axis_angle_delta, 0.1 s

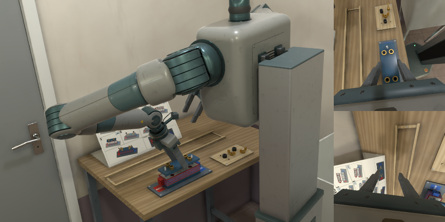R 520 -269 160, 43 17 -89, -87 32 -37, 68. L 362 -5 83, -8 -42 -90, -98 18 0, 58. Base. Camera -593 990 864, 66 -66 -37, -73 -68 -9

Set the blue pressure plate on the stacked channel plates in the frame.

right position: 0.0 0.0 0.0
left position: 0.0 0.0 -0.4; rotation: 0.08 0.11 -0.99 0.5; gripper: 4.4
base: 0.0 0.0 0.0
